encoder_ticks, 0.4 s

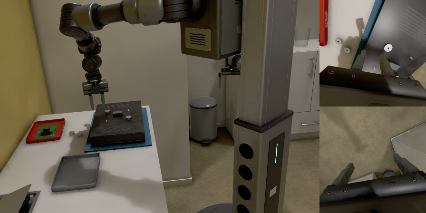R joints 11 10 27 86 20 -101 -1, 425 -504 24, 0 0 -100, 74 68 0, 110. L joints 85 33 -120 81 -57 1 -64, 552 319 110, 0 0 -100, -40 -92 0, 38. Torso joints 832. Base. Camera -702 972 645, 72 -59 -37, -65 -76 -6
2171,2159,2350,3027,2280,902,2041,110,3015,2423,678,2968,1405,2055,1318,38,832,0,0,2048

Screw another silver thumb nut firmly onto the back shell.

2171,2159,2349,3027,2280,902,2042,110,2939,2527,771,2863,1379,2056,1691,38,832,0,0,2048
